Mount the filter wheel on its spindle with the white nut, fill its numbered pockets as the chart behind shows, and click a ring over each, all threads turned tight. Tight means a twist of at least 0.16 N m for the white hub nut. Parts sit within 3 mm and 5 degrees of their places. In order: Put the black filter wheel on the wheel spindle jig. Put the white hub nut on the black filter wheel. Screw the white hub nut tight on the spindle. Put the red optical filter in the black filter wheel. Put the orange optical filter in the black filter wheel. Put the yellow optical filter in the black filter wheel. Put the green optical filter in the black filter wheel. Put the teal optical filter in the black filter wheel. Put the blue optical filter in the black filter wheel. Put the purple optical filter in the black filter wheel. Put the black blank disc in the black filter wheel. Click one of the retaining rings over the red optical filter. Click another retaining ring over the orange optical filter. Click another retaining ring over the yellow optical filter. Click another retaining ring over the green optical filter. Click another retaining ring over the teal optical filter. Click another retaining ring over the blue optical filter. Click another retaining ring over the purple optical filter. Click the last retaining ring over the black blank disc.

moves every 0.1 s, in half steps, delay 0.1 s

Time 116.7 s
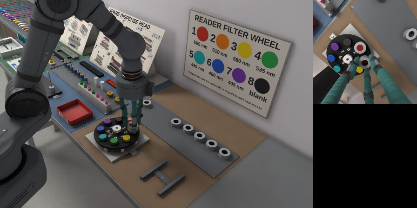C536 R481664432499600500574500568036e439551414

R500520500
R498516500
R500518500
R502518500
R502516500
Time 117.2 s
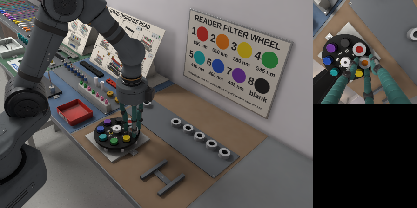C536 R481668432500600500574500567037e442552416

R500508500
R500498500
R500496500
hold
hold
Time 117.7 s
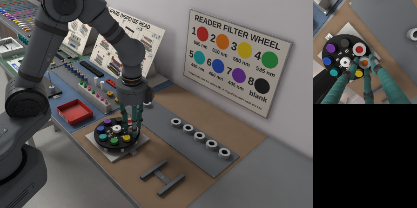C536 R481668432500600501574500567036e442552416

R500498500500500500510
R500500500500500500509
R500498500
R500494500
R500480500
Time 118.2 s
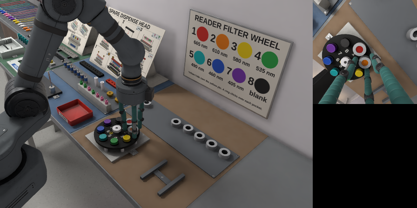C536 R481668432500600501574500567046e442552416

R504470501500500500505
R519472511500506500500
R539480521500512502500
R559490530498516502500
R572498536500516500500
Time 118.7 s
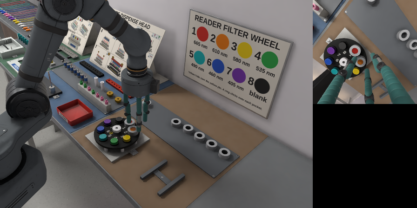C536 R487662435500600500578500563051e442552415

R581506543500516500500
R588510548500516498500
R588518548500518498500
R583522543502518498500
R570524536502516498500
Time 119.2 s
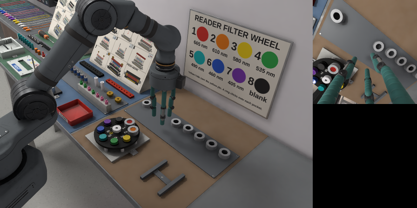C536 R509664446499600499587502550051e460563423

R557524530502516498500
R541524524503514496500
R528522516503510496500
R515512506
R506504501500502498500
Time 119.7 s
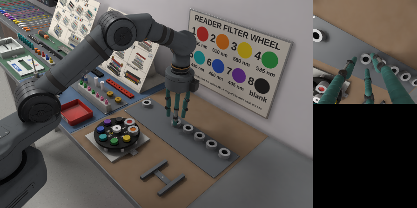C536 R521670453499600499592501539051e472575427

R500500500
hold
R500502500
R500514500502500500500
R500526500
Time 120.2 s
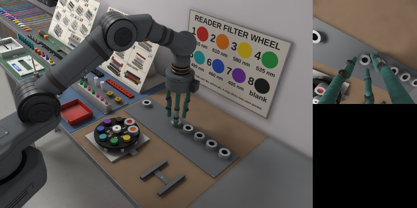C536 R521672453500600500592500538051e472576427

R502526500502500500500
R502516500502500498478
R500508500
R498504500500500500500
hold
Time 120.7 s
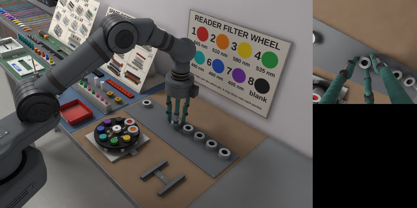C536 R521676453500600501592499538040e473578427

hold
hold
hold
hold
R500478500
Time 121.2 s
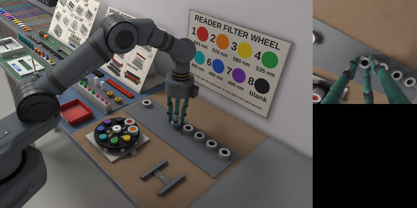C536 R521676453500600501592500538037e473578427

R496456497500502500500
R478450483500508500490
R452458467500514500500
R432462452498518500500
R417466444498520502500
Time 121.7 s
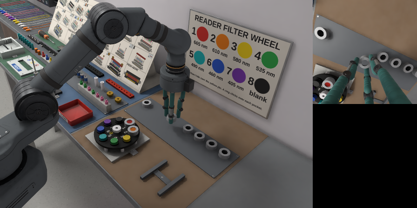C536 R513665447501600501595498530036e463566423

R408472437497520504500
R404478433497520504500
R404484433497520504500
R410492437497520504500
R422502447496520503500
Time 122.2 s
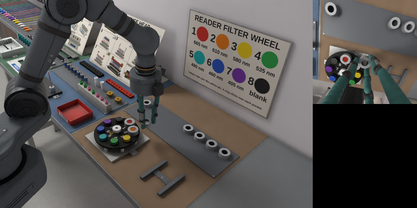C536 R490659431501600502599499513036e444553415

R435508455496520501500
R452514467498518502500
R467516477498514502500
R483512488
hold
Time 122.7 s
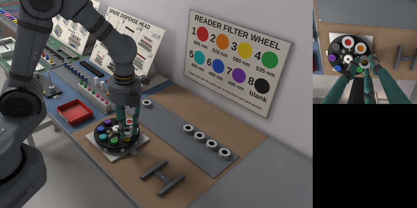C536 R476662422500600500600500497036e432549411

hold
hold
R502514500
R502526500
R500526500
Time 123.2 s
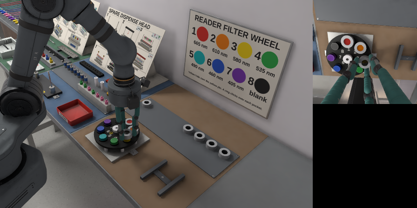C536 R476664422500600500600500498036e433549411

R500520500
R500516500
R500516500
R500516500
R500518500
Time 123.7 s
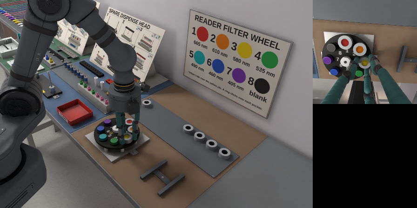C536 R476668422501600500600499498036e436551412

R500508500
R500498500
R500496500
hold
R500496500
hold
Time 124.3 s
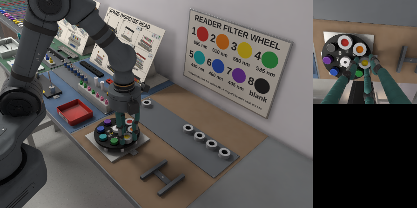C536 R476668422501600500600499498036e436551412

R500496500500502502510
R500498500500502502509
R500500500500500500500
hold
R498496500
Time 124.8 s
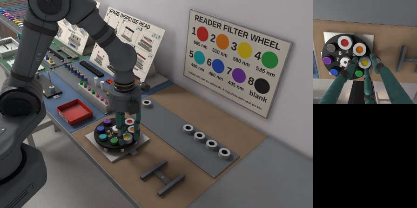C536 R476668422500600500600500497046e436551412

R500482500
R504470501500498500506
R521468507500490500500
R542476516500482502500
R565484527500476502500
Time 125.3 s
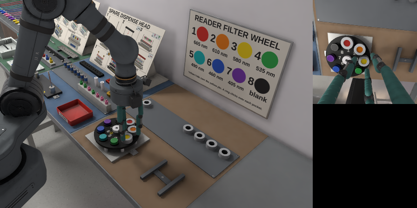C536 R481661423500600500600500504052e436550411

R579492531502474500500
R590500536502474500500
R600506540502476500500
R606512540502476498500
R606516540502474498500
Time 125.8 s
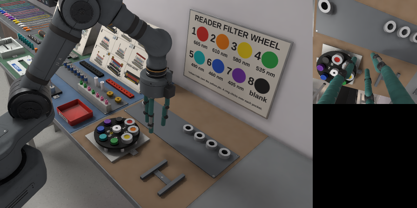C536 R502661432499600499597501525052e452556415

R598520539502474498500
R592524537502474498500
R581526531502474498500
R567526525503474496500
R548524519503478496500
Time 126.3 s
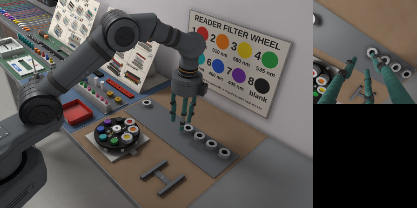C536 R528668441499600499587502550052e477575420

R532520514504484499500
R517512508502492498500
hold
hold
hold
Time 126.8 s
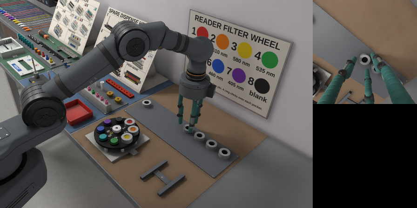C536 R532671443499600500583501556052e481580420

R502514500502498498500
R502528500
R500526500
R500518500500500500477
R500510500
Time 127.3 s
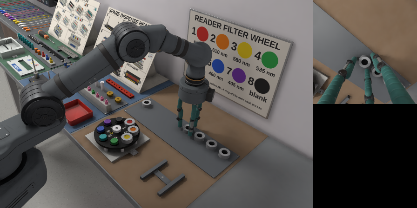C536 R532676443500600501582500557051e481581421

hold
hold
hold
R500478500
R496456499500498500500
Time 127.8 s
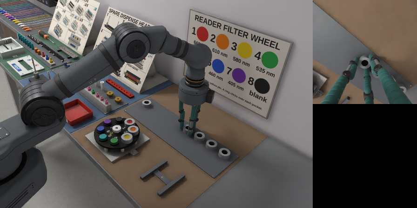C536 R532676443500600501582500557037e481581421

R471450488500490498500
R441460476498482500500
R413466468498476500500
R400470462498474502500
R391474457498474502490
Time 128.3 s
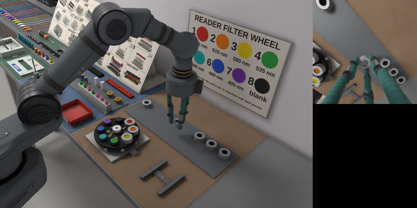C536 R516664437502600501571498570036e465563417

R385478454497474504500
R381484452497474504500
R383488454496474503500
R387494455496474503500
R393498457497474504500
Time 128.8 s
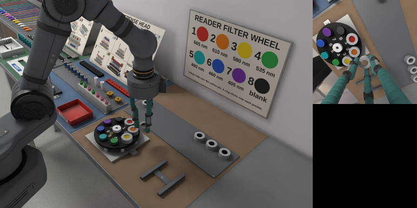C536 R488659427502600501554498584036e444551411

R406504463497474504500
R425510470498476502500
R444514478498480502500
R462516485498484502500
R481510491498490502500e491502505
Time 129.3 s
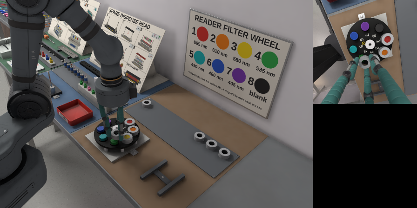C536 R467661418501600500535499594036e427545406

Re497504506
hold
hold
R502514500
R502526500e518508513
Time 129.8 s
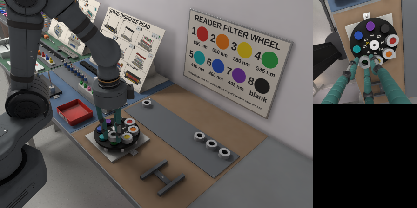C536 R466663418500600500533500595036e427546407

R502526502e514510514
R500518500e509508509
R500516500e507506507
R500516500e509508507
R500516500e509508505
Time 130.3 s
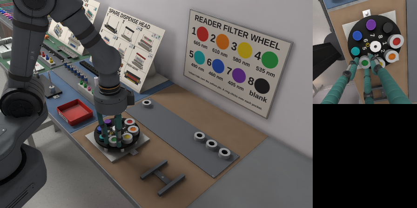C536 R466668418500600500533500594036e430548409

R502516500e509508505
R502508500e499506504
R502498500e492502501
R500494500
hold
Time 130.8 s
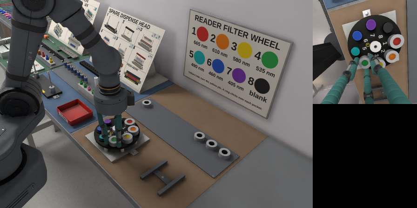C536 R466668418500600500533500595036e429548410

hold
R500498500500500500510
R500500500500500500509
R500498500
R500494500
R500482500
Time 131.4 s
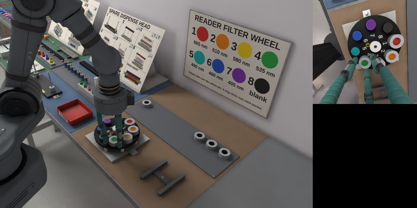C536 R466668418501600500533500595046e429548410

R501470504500502500506
R511472526500510500500
R519480551500518500500
R530486577500524502500
R536490592502526502500
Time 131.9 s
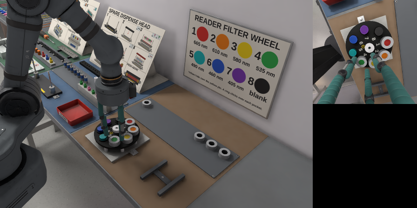C536 R468662423501600500539500592052e426548411

R540496606502526500500
R545500617502524498500
R548506624502524498500
R548510624502526500500
R547516617504526501500
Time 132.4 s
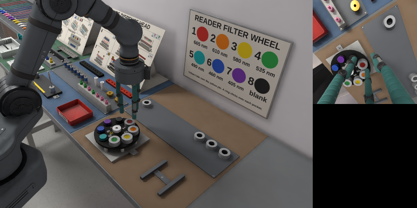C536 R479661452500600499560501580052e437556426

R544520609504526499500
R538526594504526499500
R530528577502524498500
R523528554502520498500
R517526537504516499500
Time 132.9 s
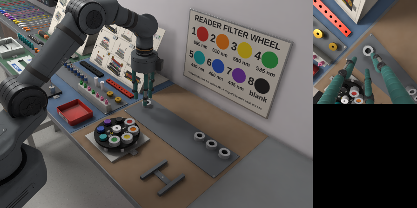C536 R490667479499600499577502563052e449572442

R510516517504510499500
R505506505
R502500500
hold
R500502500
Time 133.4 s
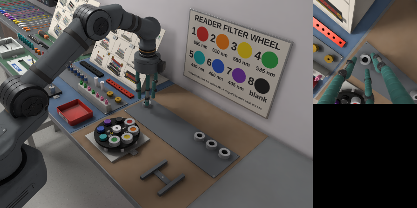C536 R492670484499600500582500557052e452576445

R502516500
R502528500500500498500
R502526500
R500516500500500500477
R500510498
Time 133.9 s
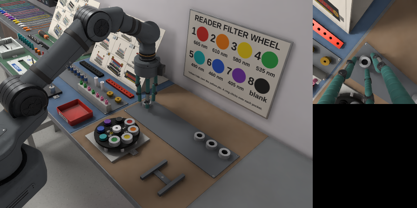C536 R492675484500600500582500557052e452578446

hold
hold
R500500500
hold
hold
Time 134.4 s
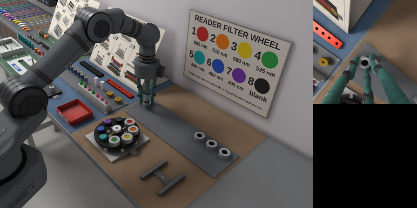C536 R492676484500600500582500557037e452579446

hold
hold
R500486498
R497470494
R487458478500502500500
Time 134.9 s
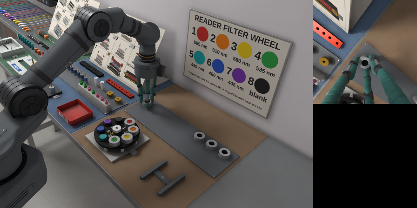C536 R492674483500600500582500557037e452578446

R475456458500504500500
R462456438500506500500
R452460421498506500500
R442466403498506502500
R436470392496506501500
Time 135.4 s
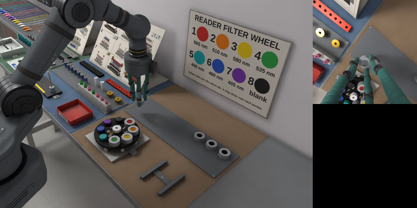C536 R483663468501600502584498554037e442564436

R433478386496506501500
R433486384496504503500
R434496388497506504500
R439502395497506504500
R446508410496506501500
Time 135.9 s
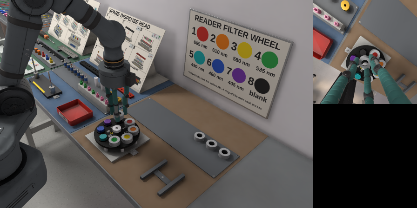C536 R464659436501600502587498549037e421548415

R454514423496506501500
R467518445
R479518463498502502500
R491512481498502502500
hold
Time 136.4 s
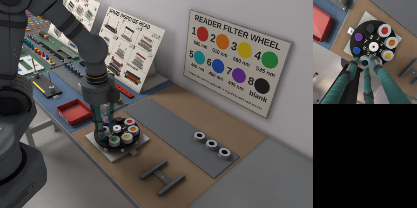C536 R456662423501600501589499546037e416546410

R500500498
hold
R500502500
R498512500
R498524500
R498524500
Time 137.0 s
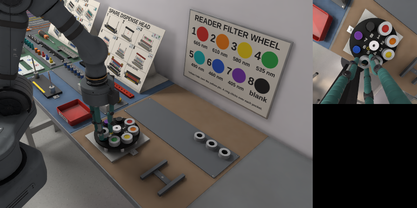C536 R456664422500600500589500546037e418547411

R500518500
R500516500
R500516500e505510507
R500516500e501512506
R500516500
